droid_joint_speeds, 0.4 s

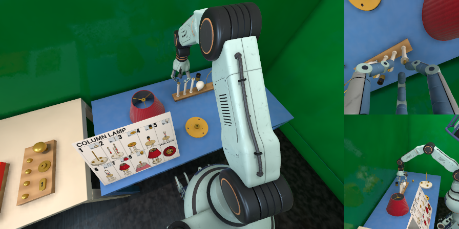R joints 4 42 79 0 51 -38, 578 -44 183, 0 -1 -100, 83 56 0, 25, tips 0 -27 145, 15 9 143, -15 9 143. Torso joints 280. Base. Head -18 61. Camera 35 189 793, 46 -15 -87, -31 -95 0

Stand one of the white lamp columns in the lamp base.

[-0.01, 0.01, 0.00, 0.00, -0.01, 0.01, 0.75, 0.000, -0.003, 0.006, 0.022, 0.013, 0.009, -0.022, 0.013, 0.009, 0.000, 0.000, 0.000, 0.000, 0.00, 0.00]
